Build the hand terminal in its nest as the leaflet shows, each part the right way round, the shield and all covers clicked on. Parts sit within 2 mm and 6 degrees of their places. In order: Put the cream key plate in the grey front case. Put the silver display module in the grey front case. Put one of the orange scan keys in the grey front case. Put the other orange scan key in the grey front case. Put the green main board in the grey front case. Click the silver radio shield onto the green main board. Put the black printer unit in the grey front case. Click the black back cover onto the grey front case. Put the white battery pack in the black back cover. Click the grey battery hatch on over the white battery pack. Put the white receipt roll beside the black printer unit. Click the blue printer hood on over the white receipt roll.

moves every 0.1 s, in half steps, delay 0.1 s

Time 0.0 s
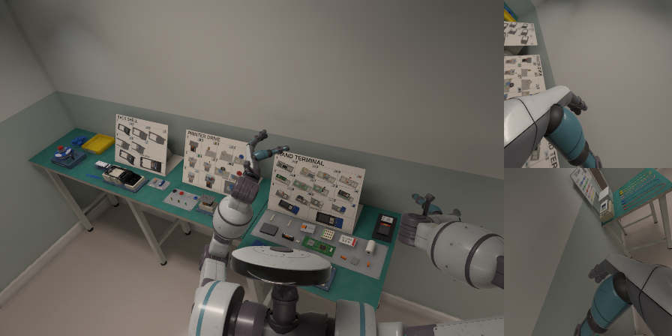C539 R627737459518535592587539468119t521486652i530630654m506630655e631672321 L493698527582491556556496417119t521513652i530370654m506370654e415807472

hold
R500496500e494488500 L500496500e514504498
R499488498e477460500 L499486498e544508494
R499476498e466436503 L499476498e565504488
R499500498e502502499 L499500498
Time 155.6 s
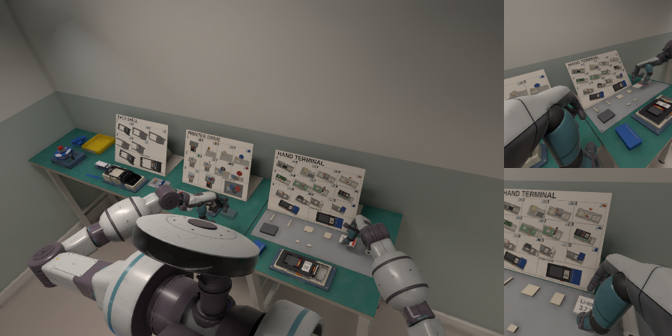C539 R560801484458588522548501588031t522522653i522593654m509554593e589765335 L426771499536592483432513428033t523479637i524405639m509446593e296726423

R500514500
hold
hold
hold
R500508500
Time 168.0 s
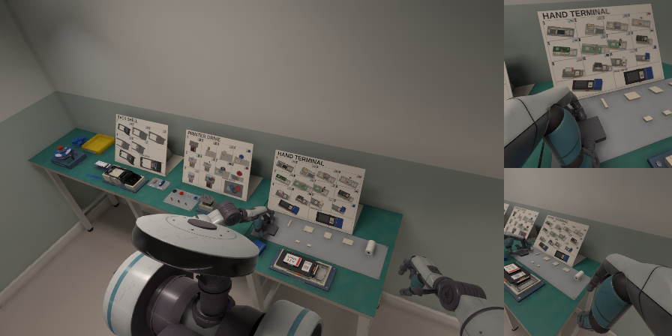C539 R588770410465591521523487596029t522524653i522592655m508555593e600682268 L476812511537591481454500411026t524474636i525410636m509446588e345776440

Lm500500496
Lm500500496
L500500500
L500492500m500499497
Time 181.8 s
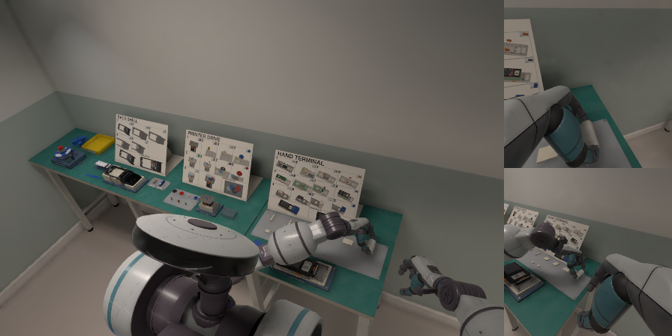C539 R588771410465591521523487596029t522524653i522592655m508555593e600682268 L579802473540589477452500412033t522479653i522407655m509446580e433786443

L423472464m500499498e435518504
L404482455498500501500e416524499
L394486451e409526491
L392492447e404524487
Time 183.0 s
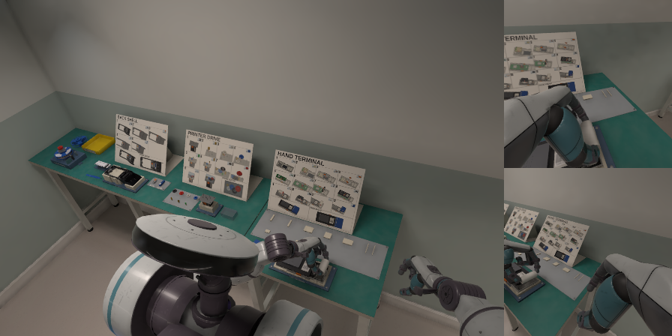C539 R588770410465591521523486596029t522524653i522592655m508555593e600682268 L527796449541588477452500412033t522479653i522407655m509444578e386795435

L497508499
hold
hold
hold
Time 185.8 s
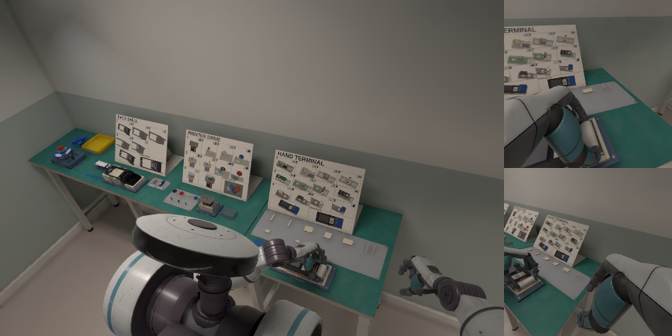C539 R588770410465591521523487596029t522524653i522592655m508555593e600682268 L525803448540589477452499412039t522483653i522402655m509446584e382797432

L491474505503502505500t500509500i500490500m500499506
L471468515507502512500t500511500i500489500m500499504
L448468530512504521500t500509500i500492500m500500502e487464552
L426474544517506529500e475452564
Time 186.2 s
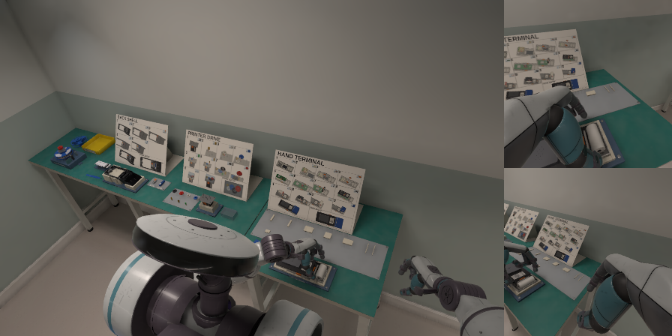C539 R588770410465591521523487596029t522524653i522592655m508555593e600682268 L521797450535592480451499413055t522493653i522390655m509446592e383795436

L412484552521506536500m500500501e466446564
L404490554523508540500e460444558
L403494555523508540500e456442551
L404498554523508540500e455444545
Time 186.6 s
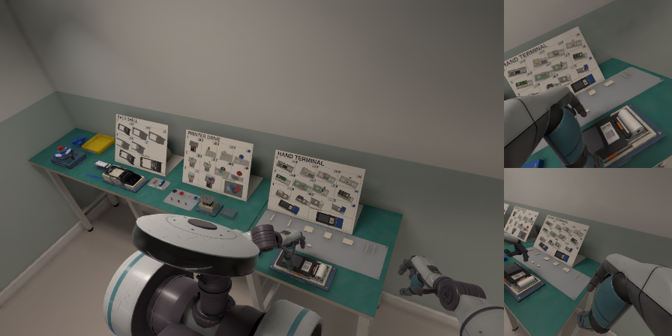C539 R588770410465591521523487596029t522524653i522592655m508555593e600682268 L498794463506600497446500416060t522497653i522387655m509446593e372781451

L404502554524508541500e452446537
L403508555526508540500e448446530
L406512553524506537500e446450523
L413516549523506535500e448458514
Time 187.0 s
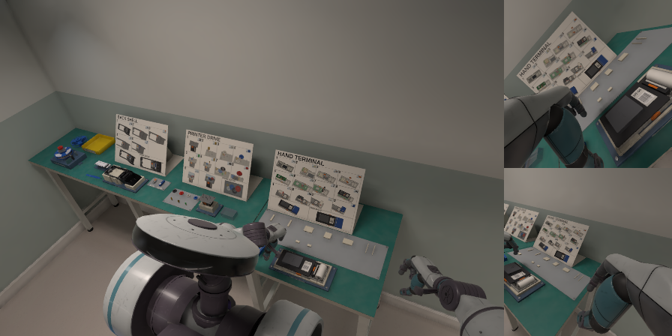C539 R588771410465591521523487596029t522524653i522592655m508555593e600682268 L478795474481597513442500419060t522497653i522387655m509446593e363772456

L427520541522506529500e456466508
L442526532516504523500e463476501
L463528520511502514500e476488495
L484526509e488496495
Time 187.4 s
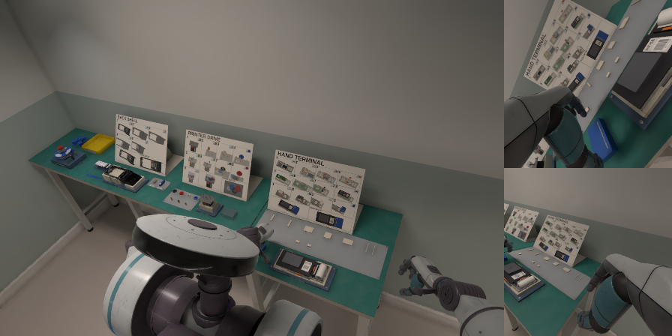C539 R588770410465591521523486596029t522524653i522592655m508555593e600682268 L463799483464589527439499421060t522497653i522387655m509446593e353764458

L495520503501500502500e495502496
hold
hold
hold
L499504498
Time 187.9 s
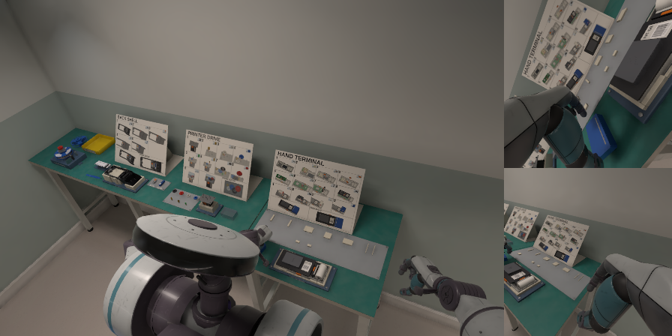C539 R588770410465591521523487596029t522524653i522592655m508555593e600682268 L461802484463588529439500421060t522497653i522387655m509446593e351764457

L496510498501500502500
L497514499
L500514500
L500514500
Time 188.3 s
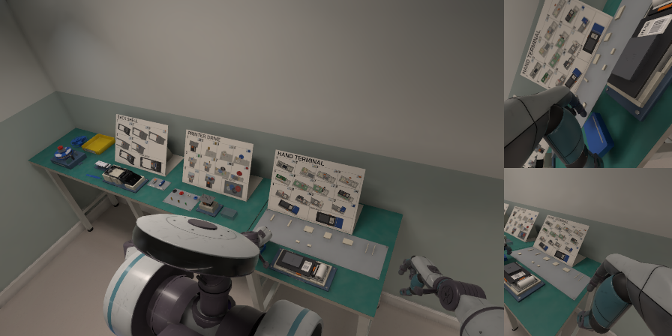C539 R588770410465591521523487596029t522524653i522592655m508555593e600682268 L461805484462588529439499421060t522497653i522387655m509446593e351765456

L500516500
L500514500
L500510500
hold
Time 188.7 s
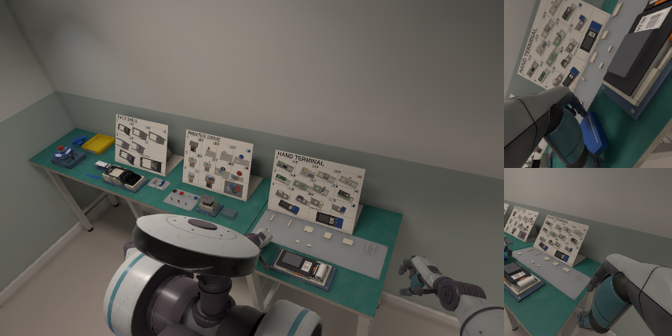C539 R588770410465591521523487596029t522524653i522592655m508555593e600682268 L461807484462588529439499421060t522497653i522387655m509446593e351766455

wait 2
Lt500495500i500503500
Lt500494500i500505500
Lt500494500
Lt500494500i500505500
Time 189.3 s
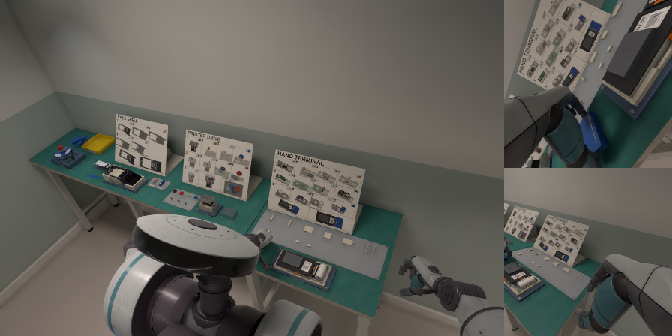C539 R588770410465591521523487596029t522524653i522592655m508555593e600682268 L461808484462588529439499421053t522492653i522392655m509446593e351766455

Lt500495500i500505500
Lt500499500i500501500
Lt500491500i501509500m500500498
Lt500482499i501518499m500501496
Lt501475498i502524498
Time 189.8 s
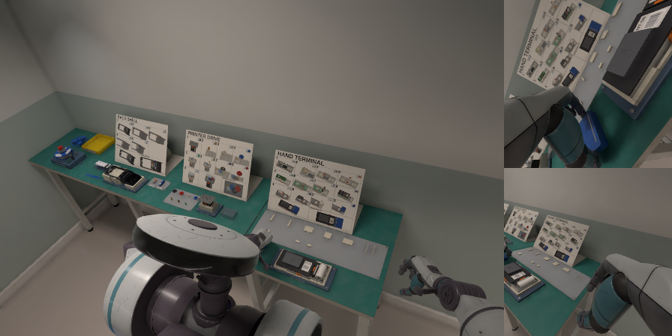C539 R588770410465591521523487596029t522524653i522592655m508555593e600682268 L461808484462588529439499421049t522489653i522394655m509446591e351766455

Lm500500496
Lt502474498i503526498m500500496
Lm500500496
Lt501474497m500500496
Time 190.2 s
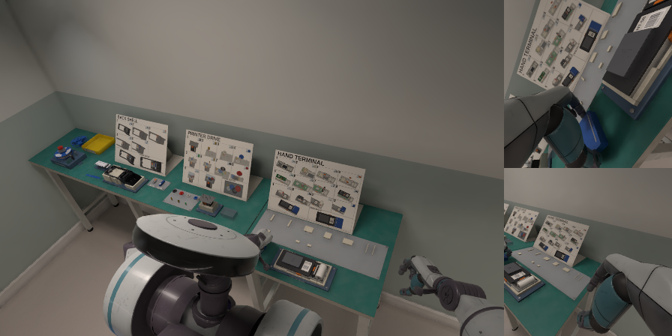C539 R588770410465591521523487596029t522524653i522592655m508555593e600682268 L461808484462588529439499421048t522489653i522395655m509446586e351766455

hold
Lm500500496
L500496500
L500486500m500499497
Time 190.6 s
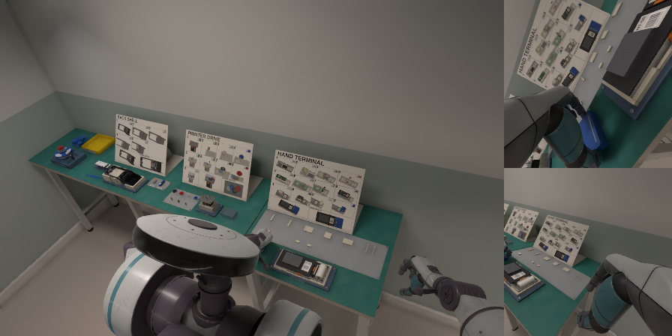C539 R588770410465591521523487596029t522524653i522592655m508555593e600682268 L461808484462588529439499421048t521488653i522394655m509446582e351766455

L503472498500506500500
L511458491500516500500
L521456485500530500500t502474497m500499499e487468517
L531462477500546500500e478460518
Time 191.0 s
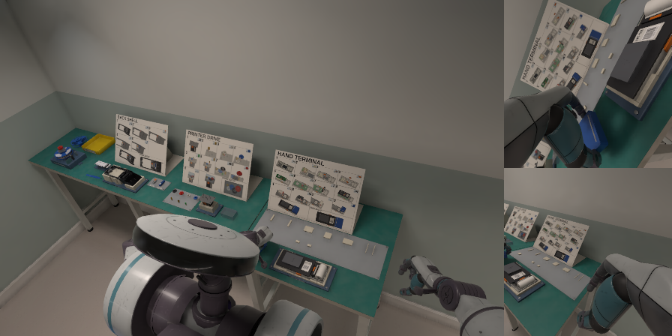C539 R588770410465591521523487596029t522524653i522592655m508555593e600682268 L463801482465588532432500427048t521488653i522394655m509445580e350764457

L536470474497556499500
L539476472497560499500
L541480471499562498500
L541486471499562498500
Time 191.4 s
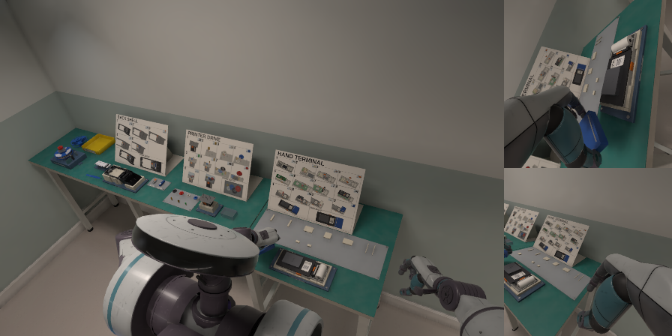C539 R588770410465591521523487596029t522524653i522592655m508555593e600682268 L473794477483588545406499466049t522488653i522394655m509444579e345754461

L539488472498562497500e476452514
L539490475498564497500
L540492477497564499500
L540492477497562499500
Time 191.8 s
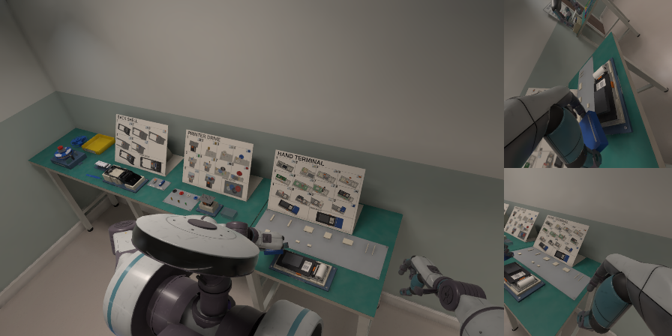C539 R588770410465591521523487596029t522524653i522592655m508555593e600682268 L481792472502588548400499507049t522488653i522394655m509444579e342747463

L541494478496562498500
L541496478496562498500
L542496477497562499500
L543496479497562499500
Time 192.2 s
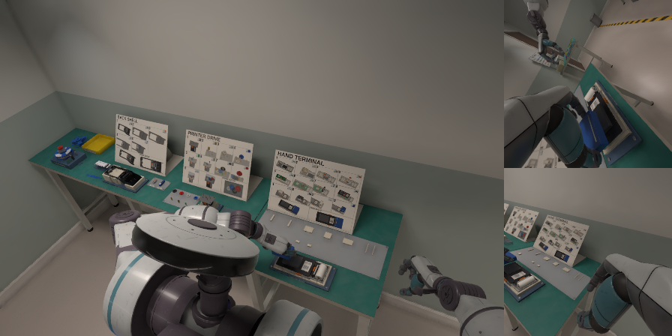C539 R588770410465591521523487596029t522524653i522592655m508555593e600682268 L491791466524588541414499551049t522488653i522394655m509444579e344739469

L544498481497562499500
L544498481497562499500
L543500479498562501500
L543502479498564501500
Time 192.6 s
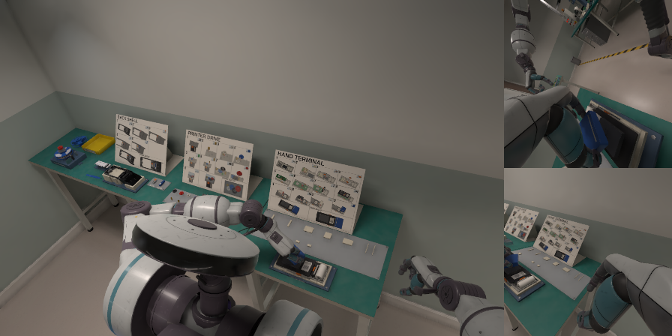C539 R588770410465591521523487596029t522524653i522592655m508555593e600682268 L501790461540588526446500584049t522488653i522394655m509444579e355735476

L546502480498564501500
L549502480498562501500
L548506479498562501500e605512521
L548508479501562502500e611506518
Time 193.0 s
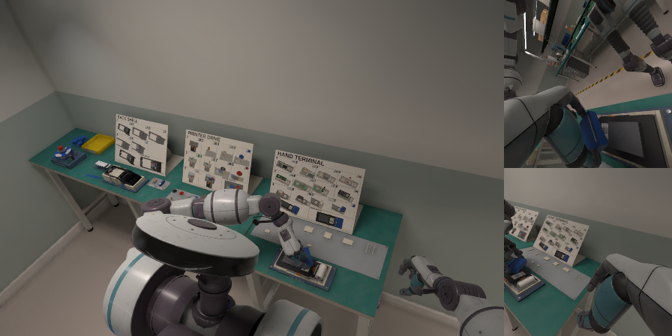C539 R588770410465591521523487596029t522524653i522592655m508555593e600682268 L512791455548588501496501600049t522488653i522394655m509444579e378739482

L546508480501560502500e612504513
L543510482499554503500e606504507
L538512485501546502500e594502502
L531512486501536502500e577502501
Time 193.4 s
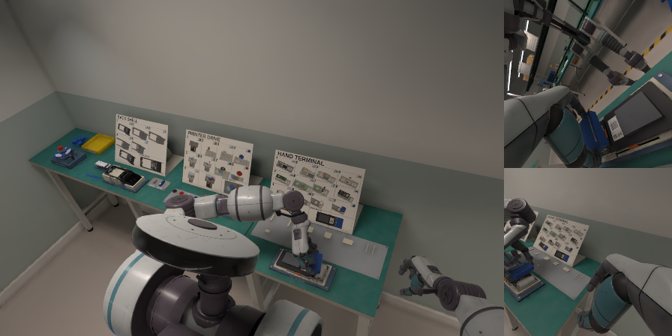C539 R588771410465591521523487596029t522524653i522592655m508555593e600682268 L520792451545588484532501595049t522488653i522394655m509444579e395740484

L520514491501526502500e555502498
L510518494501514502500e530504496
L503512498
Lt503474497i501526497
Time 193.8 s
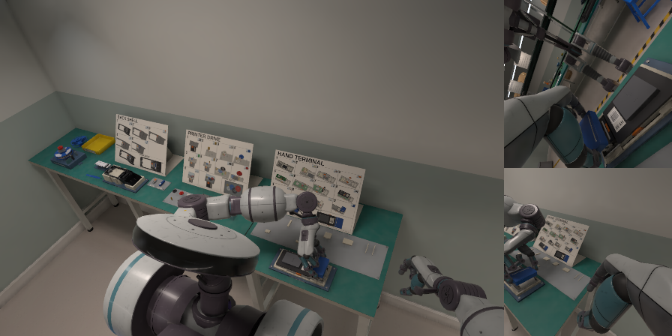C539 R588770410465591521523487596029t522524653i522592655m508555593e600681268 L524795449541588477547501588049t522488653i522394655m509444579e408740483

hold
hold
hold
L501508502502504499500
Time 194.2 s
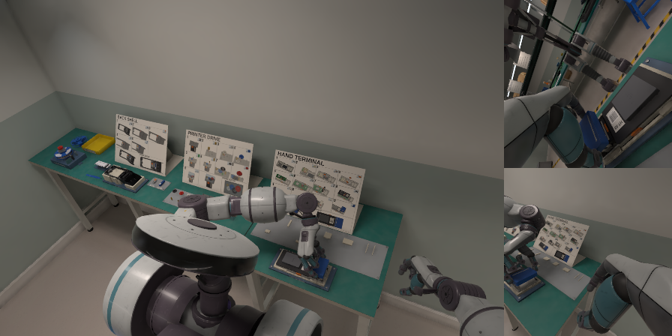C539 R588770410465591521523487596029t522524653i522592655m508555593e600682268 L523796449541588477547501588049t523489653i520395654m509444579e408741483

L501514502503506498500
L503514501
L500512500
L500512500t500474497i504525498
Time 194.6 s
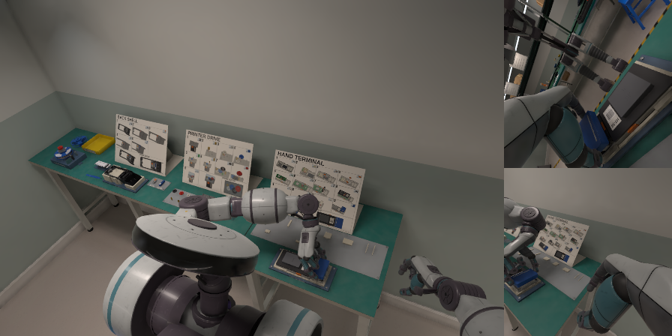C539 R588770410465591521523487596029t522524653i522592655m508555593e600682268 L524798449542588477550499587049t523489653i520395654m509444579e409741483

L500512500
L500512500
L500512500
L500510500
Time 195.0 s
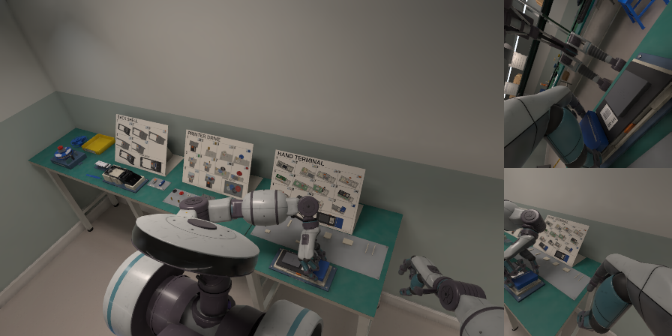C539 R588770410465591521523487596029t522524653i522592655m508555593e600682268 L524801449541588477549499587049t522488653i521395655m509444579e409743482

L500508500
L500508500
L500510500
L500512500
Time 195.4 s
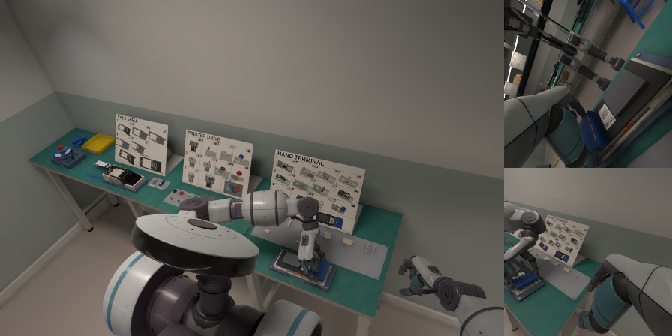C539 R588770410465591521523487596029t522524653i522592655m508555593e600682268 L524802449542588477549499587049t522488653i521395654m509444579e409743482

L500514500
L502518499
L502520499
L502520499
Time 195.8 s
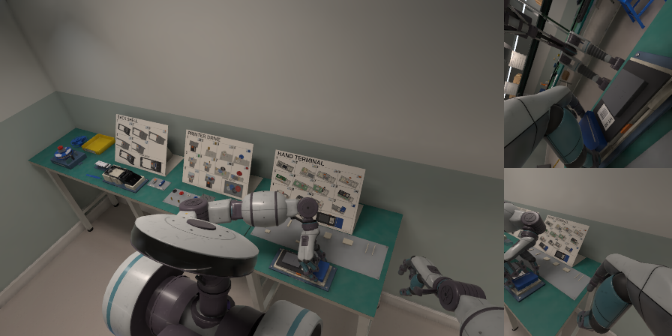C539 R588770410465591521523486596029t522524653i522592655m508555593e600682268 L524803449542588477549499587048t520488653i520394654m509444579e408744482

hold
L502512499
L502508499
L502504499
L502502499
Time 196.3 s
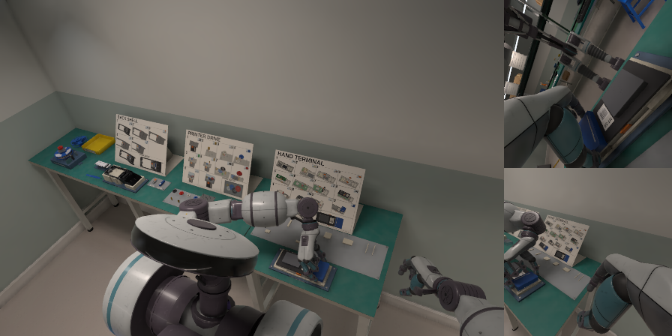C539 R588770410465591521523487596029t522524653i522592655m508555593e600682268 L524803449542588477549499587049t520488653i520395654m509444579e408744482

hold
hold
L502502499t500487500i501513500e502492503
L502500499t499500500i499500500
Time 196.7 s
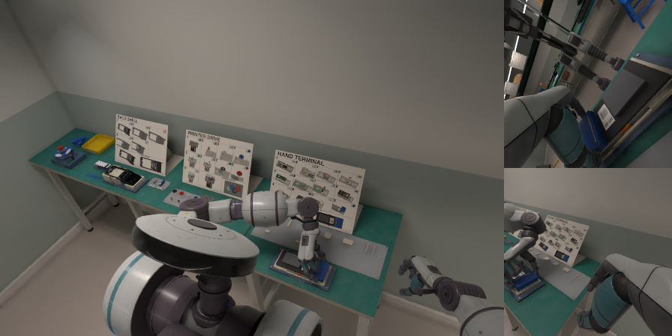C539 R588770410465591521523487596029t522524653i522592655m508555593e600682268 L524802449541588477549499587049t521489653i521395654m509444579e409744482

Lt500501500i500499500
hold
Lt500501500i501500500
L500500500i500499500
Lt500504500i500496500m500500501
Lt500505500i500496500m500501506
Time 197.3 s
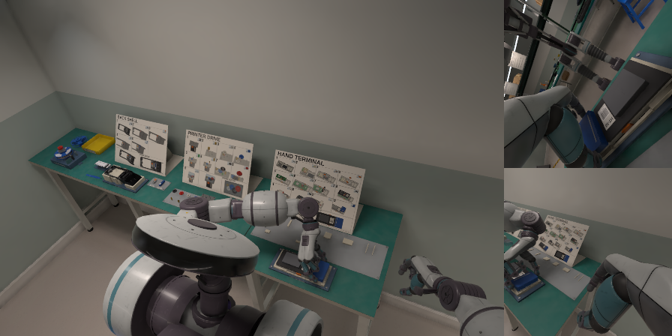C539 R588770410465591521523487596029t522524653i522592655m508555593e600682268 L524802449541588477549499587054t521492653i521391654m509444579e409743482

L500498500t500502500i500499500m500500507
L500490500t500503500i500497500m500500507
L498478501t500505500i500494500m500500507
L488462507500494500500t500507500i500493500m500501506
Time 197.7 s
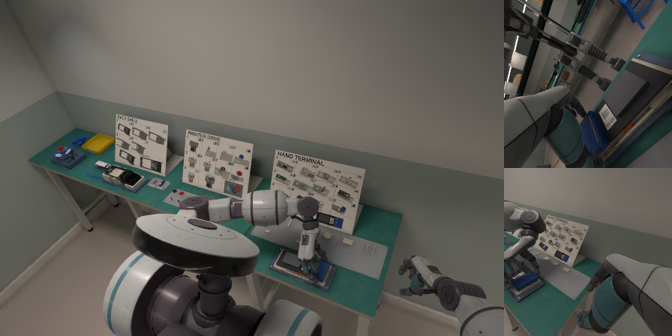C539 R588770410465591521523487596029t522524653i522592655m508555593e600682268 L524800449542588477549499587061t521497653i521386654m509445588e408742483

L473450514501486502500m500501505
L448446526500472504500t500503500e425468514
L424448540501460506500m500500501e393464512
L410454548502454508500e375464504
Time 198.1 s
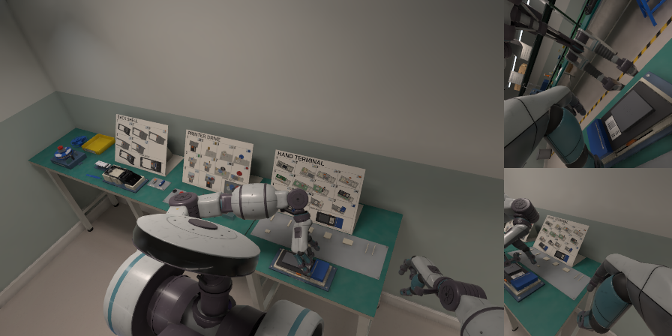C539 R588771410465591521523486596029t522524653i522592655m508555593e600682268 L516790454542589485535499594068t521502653i521382654m509446593e399738485

L405462551501452509500e371466495
L406468553498454508500e374466486
L406472553498454508500e378466479
L406476553498454508500e383464471
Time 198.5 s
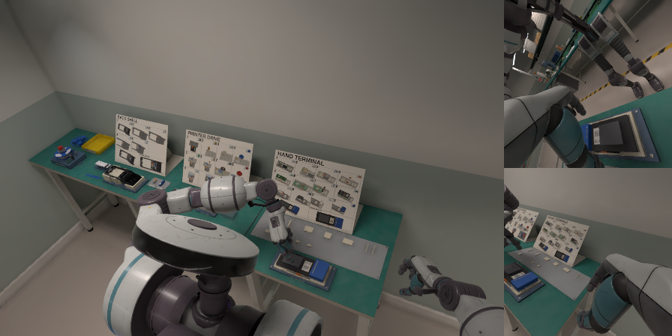C539 R588770410465591521523486596029t522524653i522592655m508555593e600681268 L495782465539592501500499600068t521502653i521382654m509446593e372730484

L404478554498456508500e387462467
L403482555498460508500e394462462
L405486556497462506500e404464459
L410486553497468506500e416466459
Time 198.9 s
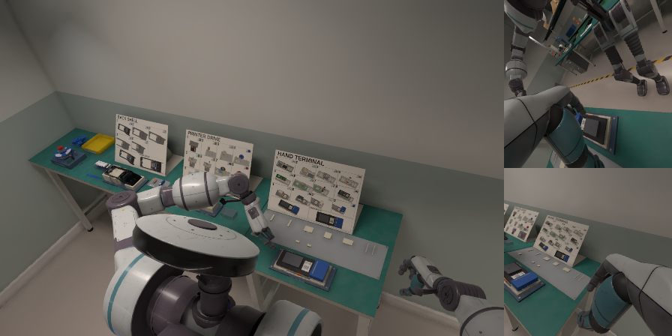C539 R588770410465591521523486596029t522524653i522592655m508555593e600681268 L471777479530594513464499593068t521502653i521382654m509446593e341720474

L419490548497474506500e429470463
L434492541498480504500
L448494533499488503500
L462498522499494503500
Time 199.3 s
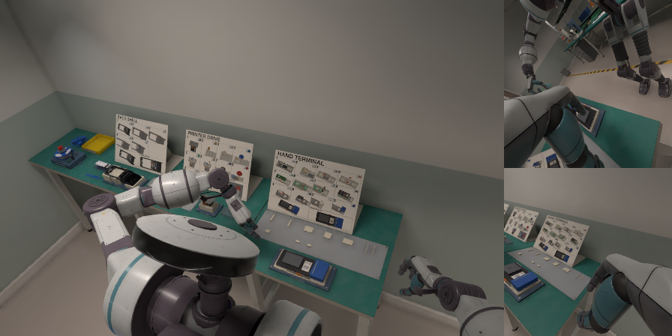C539 R588770410465591521523486596029t522524653i522592655m508555593e600682268 L457775488526595515451499587068t521502653i521382654m509446593e331715468

L476500514
hold
L497500502
hold
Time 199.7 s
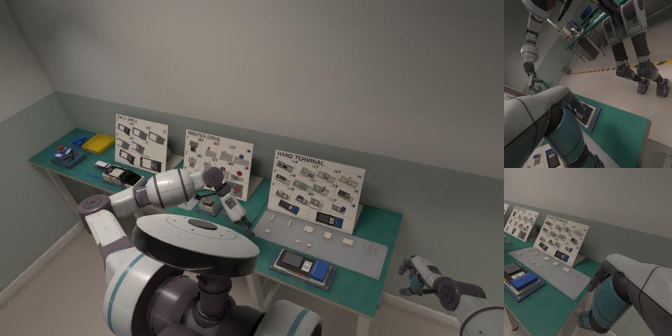C539 R588770410465591521523487596029t522524653i522592655m508555593e600682268 L452775490524596515449499586068t521502653i521382654m509446593e327714466

hold
hold
hold
hold
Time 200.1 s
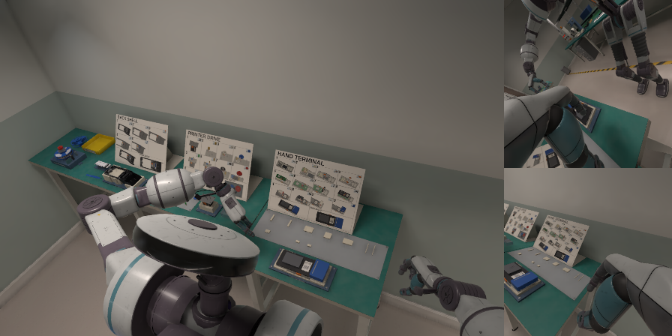C539 R588770410465591521523487596029t522524653i522592655m508555593e600682268 L452775490524596515449499586068t521502653i521382654m509446593e327714466

hold
hold
hold
hold
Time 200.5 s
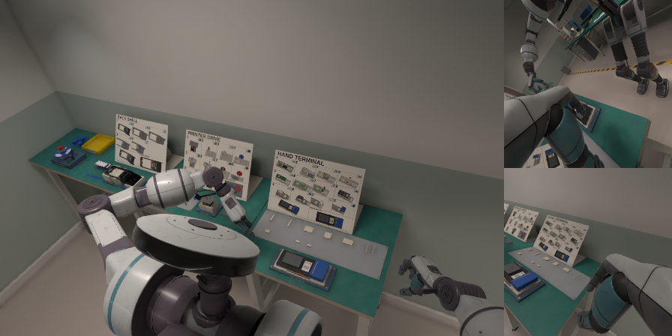C539 R588770410465591521523487596029t522524653i522592655m508555593e600682268 L452775490524596515449499586068t521502653i521382654m509446593e327714466

done
